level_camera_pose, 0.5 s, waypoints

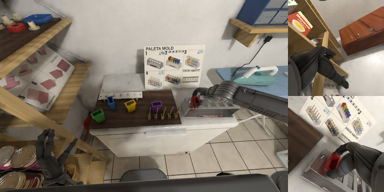R 302 476 363, -3 100 -1, 2 1 100, 54, tips 12 5 105, 20 72 106, 6 72 105, -9 36 47, -18 35 43. L -281 373 121, 10 -6 99, 30 95 2, 81, tips 13 10 103, 18 -89 104, 3 -90 105, -11 -90 102, -24 -88 86. Base. Head -3 50. Camera 588, 0 77 64, 100 0 0
R575619341497600499502501600054t500500500i500500500m500500500r500500500l500500500 L430593280510494599530595502081t500500500i500500500m500500500r500500500l500500500 B500500500 E500500

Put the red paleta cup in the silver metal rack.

R575623341497600499502501600054t500499500i500501500m500501500l501499501 E501500
